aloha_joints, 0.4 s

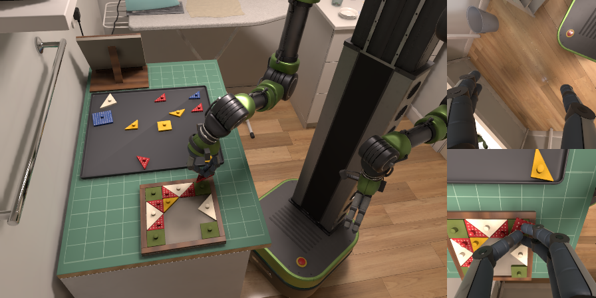R joints -17 1 113 -26 -82 -143, 498 -140 81, -1 -1 -100, -91 41 0, 0, tips 0 -6 144, 12 8 146, -12 5 146. L joints -10 -43 135 0 -109 28, 212 240 21, 37 24 -90, -89 -20 -41, 126, tips 0 75 145, 12 -74 147, -12 -74 147. Torso joints 658. Base. Camera 895 369 870, -47 -50 -73, -76 64 5
[-0.183, -0.751, 2.348, -0.001, -1.897, 0.491, 1.00, 0.000, 0.075, 0.145, 0.012, -0.074, 0.147, -0.012, -0.074, 0.147, -0.302, 0.011, 1.964, -0.446, -1.436, -2.487, 0.00, 0.000, -0.006, 0.144, 0.012, 0.008, 0.146, -0.012, 0.005, 0.146, 0.658, 0.000, 0.000, 0.000]

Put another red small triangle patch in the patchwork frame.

[-0.183, -0.751, 2.348, -0.001, -1.896, 0.491, 1.00, 0.000, 0.075, 0.145, 0.012, -0.074, 0.147, -0.012, -0.074, 0.147, -0.309, 0.100, 1.817, -0.231, -1.257, -2.793, 0.00, 0.000, -0.005, 0.144, 0.012, 0.005, 0.145, -0.012, 0.004, 0.146, 0.658, 0.000, 0.000, 0.000]
